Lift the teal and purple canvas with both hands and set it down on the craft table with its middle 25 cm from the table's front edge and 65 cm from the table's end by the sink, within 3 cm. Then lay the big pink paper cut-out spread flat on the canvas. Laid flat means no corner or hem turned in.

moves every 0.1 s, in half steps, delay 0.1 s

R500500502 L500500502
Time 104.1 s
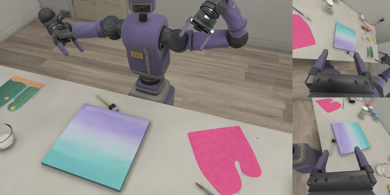C545 R429629442561550439448467421068e399644512 L534605416446558438416457533068e589624457

R500502498502502498500 L498504498
R500506492504508498500 L492512492
R497514482508516496500 L483522485502500498500
R493522472514522491500 L477534475504500498500
R493526466516526489500 L471542469504500498500
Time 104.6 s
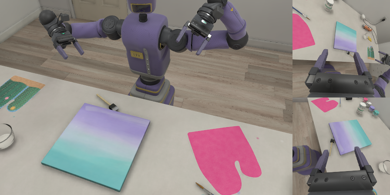C545 R428632439557552436441472424068e399644511 L531609413447559439416457532068e588624456

R492528462518528489500 L467546465504500498500
R492528462518530489500 L467546465504500496500
R490528462518532489500 L467546465
R491528464518530489500 L467546467502498498500
R492530462517530487500 L467546465504498498500
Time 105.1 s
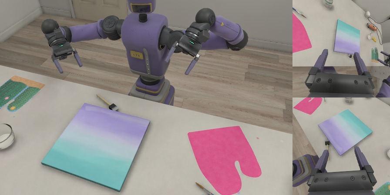C545 R426640427545558432420492440068e399646505 L521622403449562441414458530068e587624453

R492530462517530487500 L467544465504500496500
R491528464518530489500 L467546465504500496500
R491528464518530489500 L467546465504500498500
R492530462518530489500 L467546465504500498500
R493530464518530489500 L467546465
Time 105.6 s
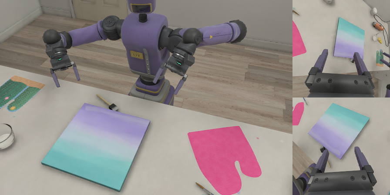C545 R423649416533565432407510465068e400648497 L512635393451567444413460528068e582613451

R491528464518530489500 L465544465502500498500
R493528464520530489500 L465544465504500498500
R493528464520532489500 L465546465504500498500
R493528464518530489500 L467546465504500498500
R493528466518530489500 L467544465504500498500
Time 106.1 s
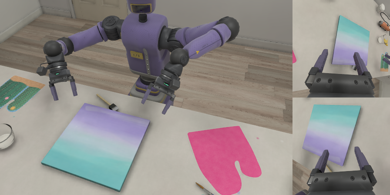C545 R421657405521575437403524497068e403649485 L502648382453570446412461526068e571605442

R493530466518530489500 L464544463502498498500
R495530466518530489500 L465544465502498496500
R495528466518530489500 L465546465502500496500e448526450
R495526466516530489500 L465544465504500498500e460544450
R495528466516530489500 L467544465e460548454
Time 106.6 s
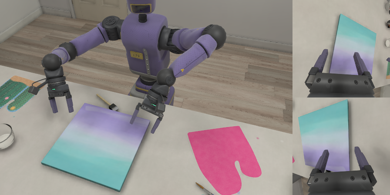C545 R419666395513583446410532529068e409648474 L492661372456574449410464524068e557606430

R495526468516528489500 L469542467502500498500e456548458
R495520476514522491500 L475534475502500498500
R497514484510516494500 L481522485
R500506494 L490512492500500500500
R500500502500502500500
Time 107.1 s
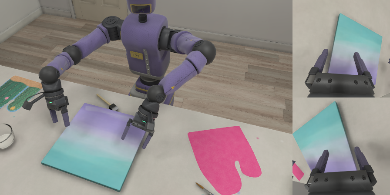C545 R417672387509589455421534551068e417646464 L485671364457576451410464523068e548615422

L498498504
hold
R502500504500500500500 L500498504
hold
hold
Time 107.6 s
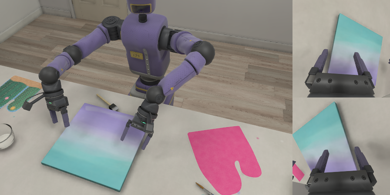C545 R417672387509589455421534551068e418645463 L485671364457576451410464523068e547616421

L502496506
hold
L502498506
hold
hold
R506512502 L496514504
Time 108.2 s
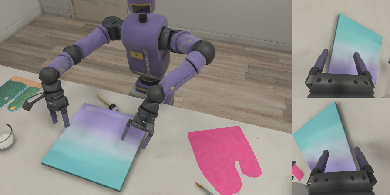C545 R417672387509589455421534551068e418645463 L485671364457576451410464523068e548616421

R510528498 L492528506500498500500
R514540497 L488540506e481530485
R514542497 L488544506e483534485
R514538499 L490538508e481528487
R512528502 L490526508
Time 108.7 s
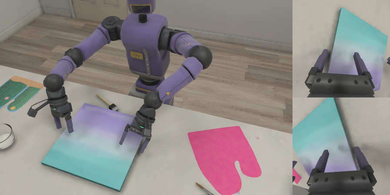C545 R419680386509589455421534551068e419649463 L483679364458576450409464523068e545620419

R512514502 L488514510
R516502499 L486506511
R520502497 L486500509
R522502495 L484500509
R524502495 L478498511e484512495
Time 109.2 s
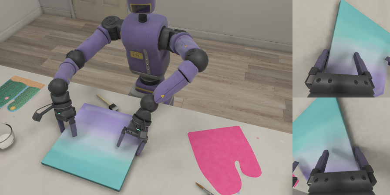C545 R422684385508589455421533551068e420651462 L480683366458576450409465522068e542622418

R526500495 L477498513e492518494
R524500495
hold
hold
hold
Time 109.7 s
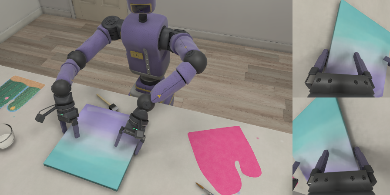C545 R424684384506590456420531552068e422651461 L478683366460576449408467522068e541623418

hold
hold
hold
hold
R506488504 L496488506
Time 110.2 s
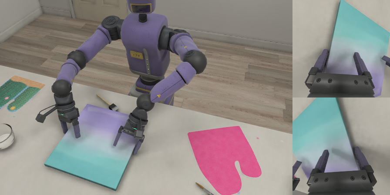C545 R425684384508589455421532551068e422651461 L477683367459576450409465522068e541623418

R506474504 L498474506
R506456504 L498456506
R504446504 L498446508
R504442504 L498442506
R504444504 L498444504
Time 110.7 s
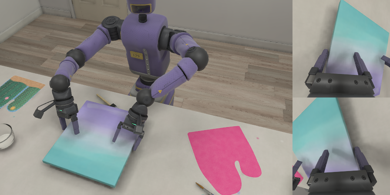C545 R425676383508589455421533551068e422647460 L477675367458576450409465522068e542619419

R504454504 L498454504
R504466504 L498466506
R504480504 L498480506
R504490506
hold
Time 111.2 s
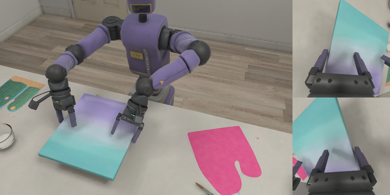C545 R425667383509589455421533551068e422642459 L477666367458576450409465522068e543615421

hold
R520496499 L516496499
R540496492 L536496493
R565496483 L561496485
R585496479 L581496479
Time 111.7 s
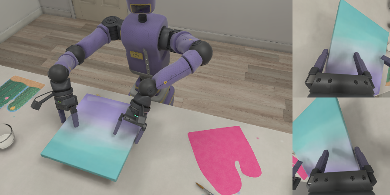C545 R429666382509589455421534551068e424642458 L481665366458576450409465523068e546616421

R595496476 L591498476
R597500476500498498500 L593500476500498500500
R593506476 L589506478
R583514481 L579516481
R560534490 L556534488
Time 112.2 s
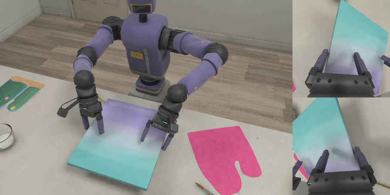C545 R451667375509589456421534551068e439639450 L502666359459576450409465522068e561621425

R532552497 L530550497
R512556504 L510554502
R504550506 L502550504
R500536508 L498538506
R500522508 L498522506
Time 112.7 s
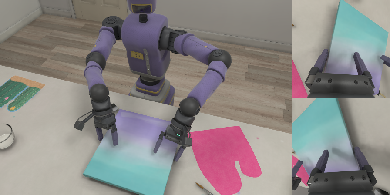C545 R462680372510589455421534551068e446644448 L513679356458576450409465522068e564628425

R500510508 L498510506
hold
R500500508
hold
R500500506500500500500
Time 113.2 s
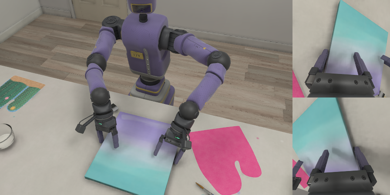C545 R462683372509589455421534551068e446646449 L513682356459576450409465522068e564629424

hold
hold
R488496510 L510498502
R477492515 L522492497
R471472517 L526470495
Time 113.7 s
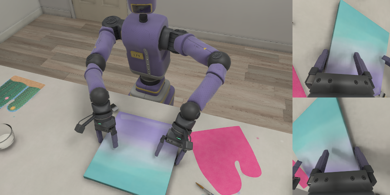C545 R461683372509589455420533551068e445646449 L515683355459576450409465522068e564629424

R469452519 L528452497500498502497
R467438523 L536446509502492506500
R463438528 L545450518504484512493
R461452534 L553472526507478518500
R459470536 L557494532509474520495
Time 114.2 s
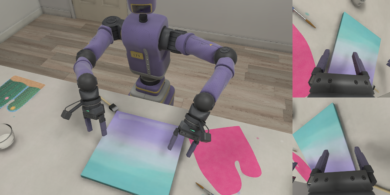C545 R452670377509589455421534550068e435643451 L525671356458574449410458513060e571628430

R457478536 L559504536509472522500
R456480538 L559504536509470522495
R457480538e471508519 L559504536509470522500
R457482536 L557504536509472522495
R459482536 L559504536511472522500
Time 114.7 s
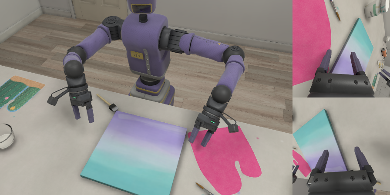C545 R440664386509589455421534550068e424643458 L542672365457570443421440486045e584636443

R459478536 L559504536511472522494
R457478536 L559504534509472522500
R457480536 L559504534509470522495
R457480536 L559504534509470522500
R457480536 L559504534509472522496
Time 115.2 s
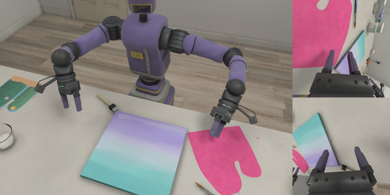C545 R428658396509589455421534550068e415643465 L559674374459566437443428461034e590648457

R459480534 L557504534509472522500
R463482532 L553504530509474520500
R473486525 L541502522507482514500
R481492517 L529502515504488508500
R490496508 L514500509502494504500
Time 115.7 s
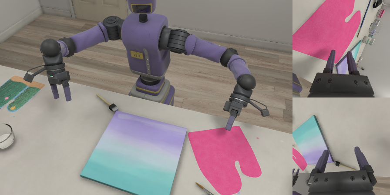C545 R419654403509589455421534550068e410641472 L572675381462564434466423446030e590656468

L502498504502498502497
L498498502500500500497
L498498502500500500497
hold
hold
hold
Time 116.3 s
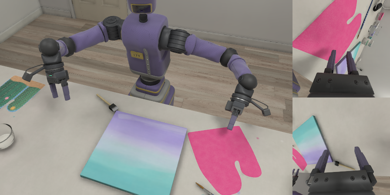C545 R418654403509589455421534551068e409641472 L574675381462564433469423444027e590656469

hold
hold
R498498506
L498498502
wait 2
L498510502
L498524500
L498528500
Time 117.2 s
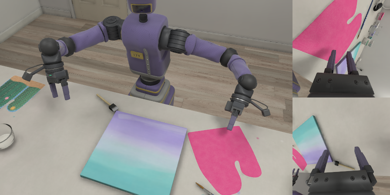C545 R418653404509589455421534551068e409641473 L573677381462564434469423444027e590656469

L498528502
L500522506
L502514512
L507506524498500500500
L512502538496500500500
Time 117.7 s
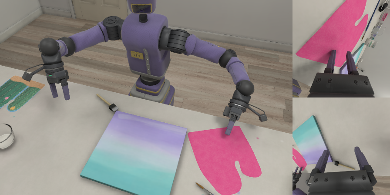C545 R418653404509589455421534551068e409641473 L573683382462564433469423444026e590658470

L514502545496500502500
L516502547496500502500e496510540
L516502547496500502500
L514502547498500502503
L514502541498500502503
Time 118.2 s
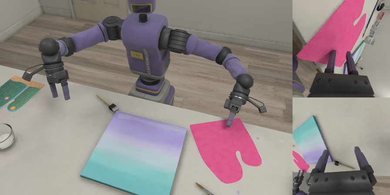C545 R418654404509589455421534551068e409641472 L577683393461560430470420448026e588662481

L511500534498500502503
L507490524496500502500
L505478518494502504500
R500498504 L511478532488502508500
L520488551482500511500
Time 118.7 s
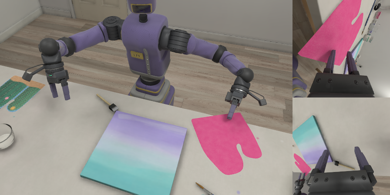C545 R418654404509589455421534551068e409641472 L580681400460556428473417451029e586665488

L524494561480500511500
L522500559480500511500
L516510541482500511500
L509520522486500511500
L504524512488500512500
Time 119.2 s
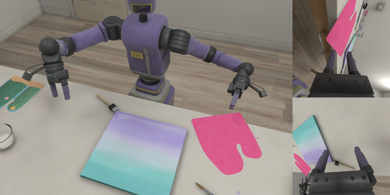C545 R418653404509589455421534551068e409641472 L585680413455541420481409464029e577673498

L502522508488498512500
L502520508490498508500
L502516506492500506500
L500510504496500504500
hold
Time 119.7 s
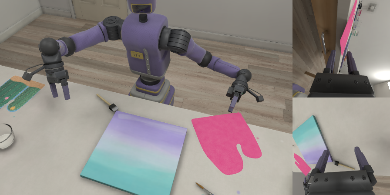C545 R418653404509589455421534551068e409641472 L586687416452526416491404475029e572679497

L500498502
hold
hold
hold
L494498492498500500500e504498496
L489498482
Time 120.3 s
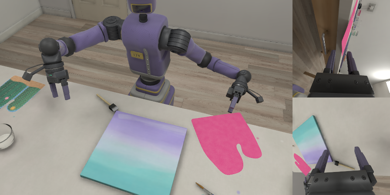C545 R418653404509589455421534551068e409641472 L586687415452526416492403475029e572679497

L485500477
L483500473498500500500
L485498475
L489498480
L494498490498500500500
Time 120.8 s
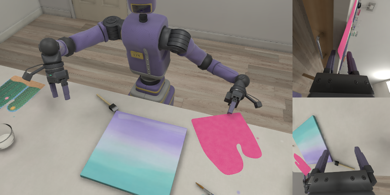C545 R418653404509589455421534551068e409641472 L582687408452524416492403477029e572680494

hold
hold
L500498502500500500471
hold
hold
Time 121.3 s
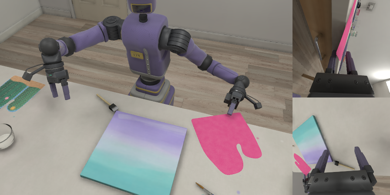C545 R418653404509589455421534551068e409641473 L582687407452524416492403477016e572681493

hold
hold
hold
L498484502
L498466500
L496442494
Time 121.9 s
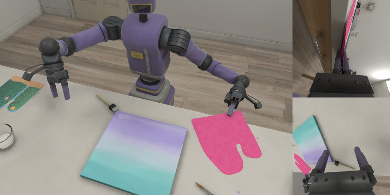C545 R418653404509589455421534551068e409641472 L582686407452524416492403477001e572681493

L496424490
L493410484e536464489
L489406476e539458480
L487406469e541456470
L486408463
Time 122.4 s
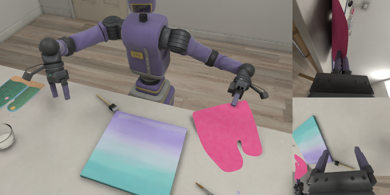C545 R418653404509589455421534551068e409641473 L580666403452525416492403477001e580672491

L484410459
L482412455
L480414449
L480418447
L478420445
